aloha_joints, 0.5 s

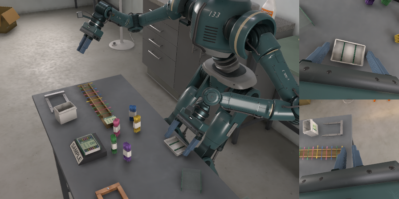R joints 45 48 -28 106 -130 83 22, 573 -290 167, 63 12 -77, 17 -98 -1, 15. L joints 1 60 -20 129 -153 68 50, 435 308 19, 63 2 -78, 6 -100 2, 98. Torso joints 349. Base. Camera 920 930 734, -42 -71 -56, -87 49 3
[0.012, 1.045, -0.342, 2.243, -2.670, 1.183, 0.879, 0.89, 0.788, 0.837, -0.487, 1.843, -2.261, 1.441, 0.387, 0.14, 0.349, 0.000, 0.000, 0.000]

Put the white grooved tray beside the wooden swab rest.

[0.004, 1.048, -0.335, 2.244, -2.667, 1.172, 0.883, 0.74, 0.788, 0.837, -0.487, 1.843, -2.261, 1.441, 0.387, 0.14, 0.349, 0.000, 0.000, 0.000]
